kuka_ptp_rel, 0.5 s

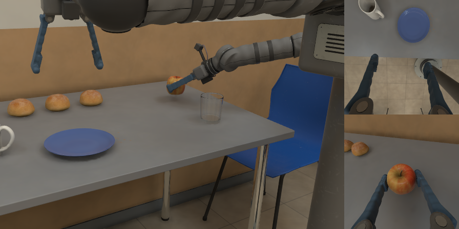R joints 51 36 -72 75 27 -32 59, 763 -201 66, 81 23 -54, 27 -96 0, 70. L joints 67 75 -57 105 123 -113 44, 500 450 282, 16 -6 -98, -36 -93 0, 124. Camera -260 925 479, 64 -69 -33, -73 -69 4

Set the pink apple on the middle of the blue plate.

R: PTP_REL {A1 4.06, A2 -2.44, A3 -2.13, A4 9.19, A5 4.41, A6 -7.65, A7 0.70}
R: GRIP(60.5)
